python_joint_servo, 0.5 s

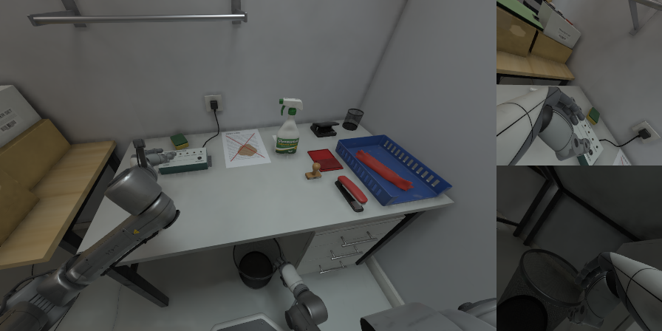R joints -20 6 -19 73 14 11 -12, 386 -218 340, 43 9 -90, 88 17 44, 45, tips 14 20 134, 24 81 135, 7 82 135, -12 82 131. L joints 31 33 -42 132 -11 -96 148, 627 154 927, 78 -51 -36, -46 -86 21, 34, tips 14 -25 134, 25 -75 135, 6 -76 135, -11 -77 131. Torso joints 592. Base. Head -11 43. Camera 134 -16 1297, 72 -15 -68, -20 -98 0
right.servo_j([-0.354, 0.103, -0.330, 1.281, 0.236, 0.187, -0.208])
right.gripper.move(0.045)
right.move_thumb(0.014, 0.020, 0.134)
right.move_index(0.024, 0.081, 0.135)
right.move_middle(0.007, 0.082, 0.135)
right.move_ring(-0.012, 0.082, 0.131)
left.servo_j([0.539, 0.584, -0.738, 2.308, -0.191, -1.677, 2.576])
left.gripper.move(0.034)
left.move_thumb(0.014, -0.025, 0.134)
left.move_index(0.025, -0.075, 0.135)
left.move_middle(0.006, -0.076, 0.135)
left.move_ring(-0.011, -0.077, 0.131)
torso.move(0.592)
base.move(0.000, 0.000, 0.000)
head.move(-0.200, 0.749)

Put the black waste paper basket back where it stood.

right.servo_j([-0.353, 0.105, -0.331, 1.280, 0.238, 0.189, -0.206])
right.move_thumb(0.013, 0.020, 0.134)
right.move_ring(-0.011, 0.082, 0.131)
left.servo_j([0.541, 0.582, -0.741, 2.307, -0.193, -1.680, 2.575])
base.move(0.002, 0.045, -0.011)
